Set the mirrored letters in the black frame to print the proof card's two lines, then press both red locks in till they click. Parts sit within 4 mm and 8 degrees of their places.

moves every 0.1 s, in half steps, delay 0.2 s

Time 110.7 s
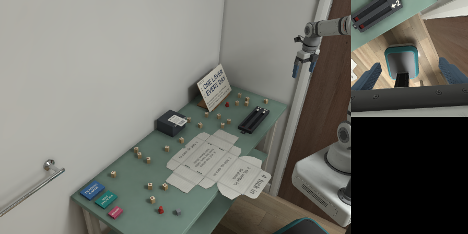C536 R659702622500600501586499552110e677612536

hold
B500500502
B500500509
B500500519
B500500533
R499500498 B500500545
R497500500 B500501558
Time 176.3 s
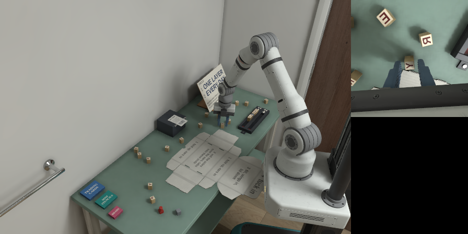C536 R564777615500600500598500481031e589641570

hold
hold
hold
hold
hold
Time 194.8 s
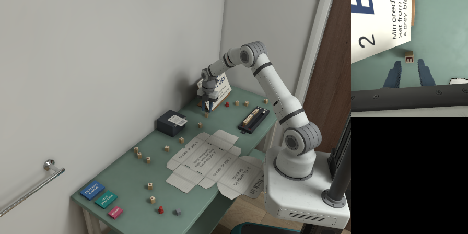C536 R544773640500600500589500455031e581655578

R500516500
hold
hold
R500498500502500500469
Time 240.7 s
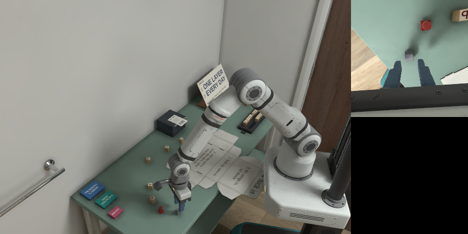C536 R502771470500600500457500590031e557639486

R500516500
R502530500500498500500
R502532500
R500526500
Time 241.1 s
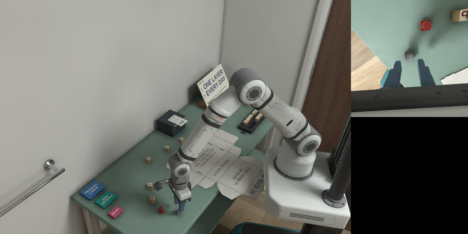C536 R502773470500600500457500590031e555640486

R500514500
hold
hold
R500500500500500500469
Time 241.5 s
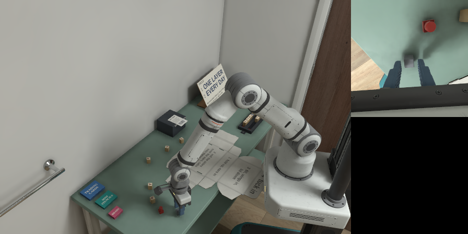C536 R502777470500600500456500590031e554642485

R500500500
hold
hold
hold
hold
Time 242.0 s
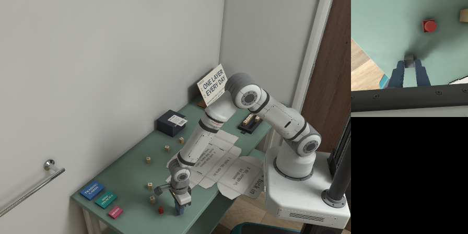C536 R502777470500600500456500590017e554643485

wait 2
R500474500
R503448505500502500500
R524432530500516500500
R546436561500532500500
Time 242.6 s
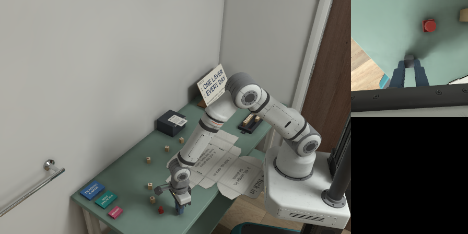C536 R502774470500600500456500590017e556639486

R564458590500544500500
R574484606500552500500
R579500612502556498500
R581500613502558498500
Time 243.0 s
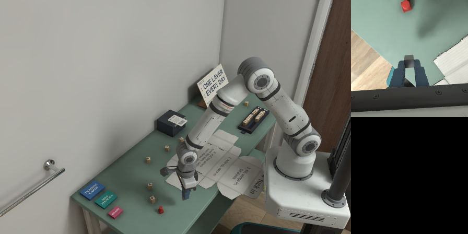C536 R512763484500600499479501598017e567628496

R581500613502556500500
R581500613502556500500
R581500613500556498500
R581500613500558498500
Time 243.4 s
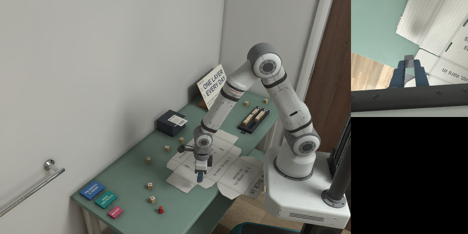C536 R529764507499600500520501598017e575623508

R581500613502558498500
R579500612502556500500
R579500612502556500500
R578500614502558498500
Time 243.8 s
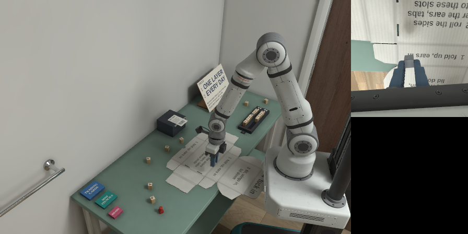C536 R546764531500600499558501581017e583620521

R579500612502558498500
R578500614502556498500
R578500614502556498500
R578500614500556498500
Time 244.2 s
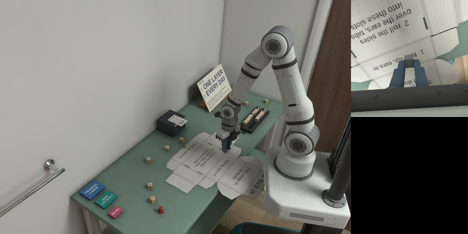C536 R563764554499600499586501551017e592619534

R578500614500556498500
R578500616502556498500
R578500616502558498500
R578500616502558498500
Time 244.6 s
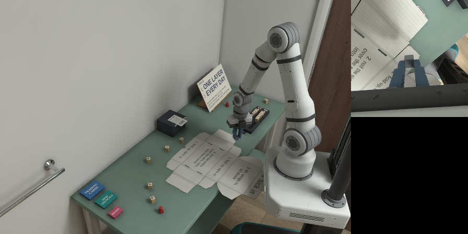C536 R579764577500600499599500513017e601621546

R580502617500556498500
R578502616500556498500
R576502616502556498500
R571504607502552498500
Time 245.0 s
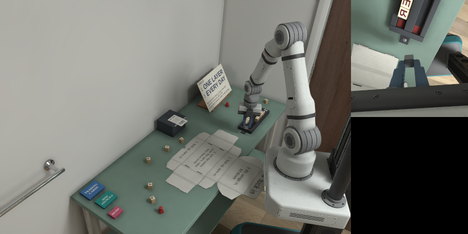C536 R596764601500600499596500472017e611625558

R555516579502538500500
R533526549500522500500
R513520524
R503508508500502498500
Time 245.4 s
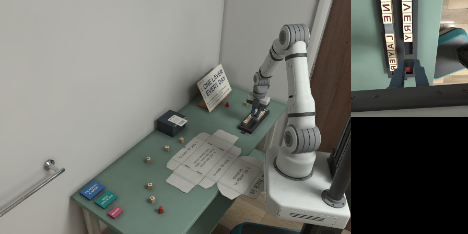C536 R610767620499600500581500442017e617631568

hold
hold
R500512502
R499524504
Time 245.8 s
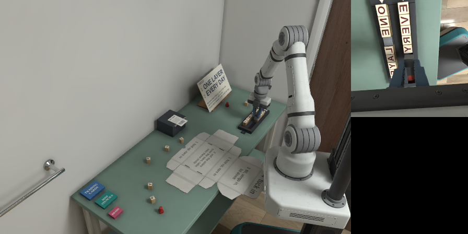C536 R610768621500600500581500441017e617632569

R499530504
R500526502502500500500
R502520502
R502518502
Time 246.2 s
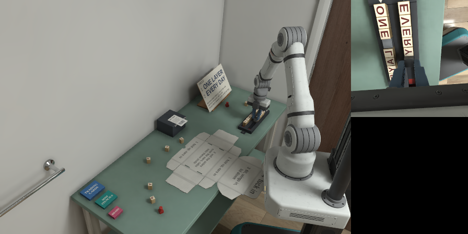C536 R610772622500600500581500441017e616635573

R501512504
R502506502
R502506502500500500500
hold
